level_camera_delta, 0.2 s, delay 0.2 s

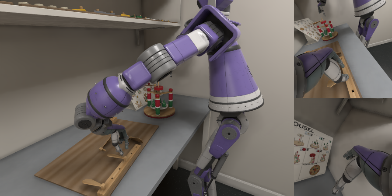R 163 249 1327, -5 91 42, -12 -42 90, 96, tips 15 -12 123, 21 106 124, 4 106 125, -13 107 122. L -111 419 585, 26 96 -12, -38 -1 -93, 13, tips 15 -27 124, 15 -67 125, 7 -43 74, -10 -40 66. Base. Camera 501, -1 33 94, 100 4 0

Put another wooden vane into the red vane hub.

R500500500t500500500i500500500r500500500 L499518501500500500499t500500500i500500500m500500500r499500500 B500500500
